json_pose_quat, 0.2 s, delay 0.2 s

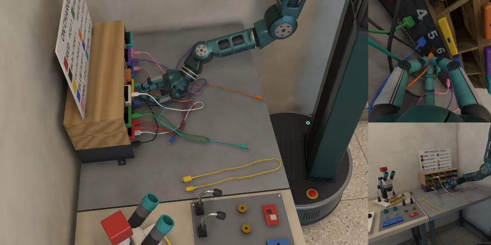R 576 171 41, 94 19 -29, 32 -81 49, 1, tips 0 -9 153, 7 4 152, -9 5 153. Base. Camera 245 1081 1058, 13 -61 -78, -99 -14 -6
{"arm": {"position": [0.576, 0.171, 0.041], "rotation": [0.099, 0.750, 0.289, 0.587], "gripper": 0.001, "thumb": [0.000, -0.009, 0.153], "index": [0.007, 0.004, 0.152], "middle": [-0.009, 0.005, 0.153]}, "base": [0.000, 0.000, 0.000]}

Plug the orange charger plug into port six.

{"arm": {"position": [0.583, 0.173, 0.043], "rotation": [0.100, 0.748, 0.289, 0.589], "thumb": [0.000, -0.005, 0.151], "index": [0.009, 0.005, 0.154], "middle": [-0.001, 0.001, 0.150]}}
